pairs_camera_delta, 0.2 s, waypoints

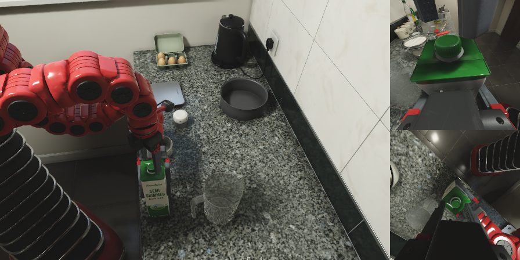R -119 88 756, -1 67 75, -71 -53 46, 48. L -118 188 839, 10 98 -19, -99 8 -8, 67. Camera 891, 1 -66 -75

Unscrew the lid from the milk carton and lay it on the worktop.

R: position x=-1 y=+13 z=+19 rotation rx=-0.7 ry=+0.4 rz=-0.4 | L: position x=+1 y=-1 z=+1 rotation rx=+0.0 ry=-0.3 rz=+0.2 grip=-10
